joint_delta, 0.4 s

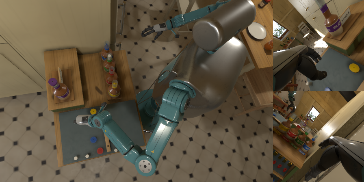R joints -6 72 -32 128 29 -7 21, 354 -201 212, 33 34 -88, 62 63 48, 96, tips 15 -12 123, 21 106 124, 4 106 125. L joints -29 59 18 117 29 -63 55, 355 505 185, 0 0 -100, -84 -54 -1, 43, tips 15 -18 124, 24 -76 126, 6 -76 126. Torso joints 427. Base. Camera 165 535 1194, 4 -33 -94, -83 -54 15

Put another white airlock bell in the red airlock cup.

R502498497498500500499500t500500500i500500500m500500500 L471467554353504574483501t500500500i500500500m500500500 T501 B500500500
